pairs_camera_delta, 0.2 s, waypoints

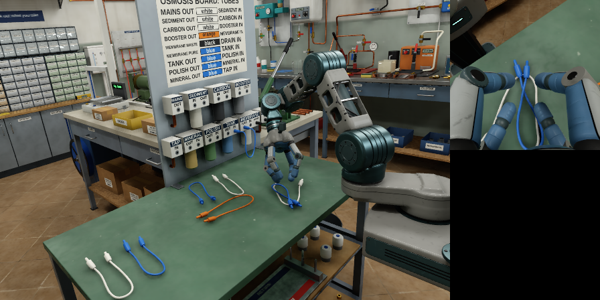R 197 83 1068, 14 93 -35, -71 34 62, 45, tips 0 -32 157, 32 0 158, 0 33 157, -32 0 157. Base. Camera 538, -8 -94 -34

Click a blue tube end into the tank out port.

position x=+2 y=+9 z=-10 rotation rx=+0.8 ry=+1.5 rz=+0.8 grip=-9 thumb thumb_x=+0 thumb_y=+5 thumb_z=+0 index index_x=-5 index_y=+0 index_z=+0 middle middle_x=+0 middle_y=-5 middle_z=+0 ring ring_x=+4 ring_y=+0 ring_z=+0 | base forward=+0 left=+0 turn_left=+0.0
